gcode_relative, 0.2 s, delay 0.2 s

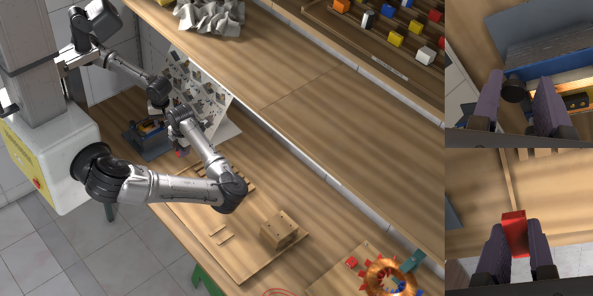R 420 -80 154, 1 0 -100, -6 -100 0, 20. L 477 112 112, 1 0 -100, -84 54 -1, 33. Base. Camera -344 -1048 1544, 47 47 -74, 73 -68 3

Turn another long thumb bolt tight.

T1 G91 G1 X0.0 Y0.0 Z0.0 A0.0 B0.0 C0.0 S1.1
T2 G91 G1 X17.9 Y24.5 Z0.5 A0.0 B0.0 C0.0 S32.0
M100 (base) -0.3 0.0 0.0
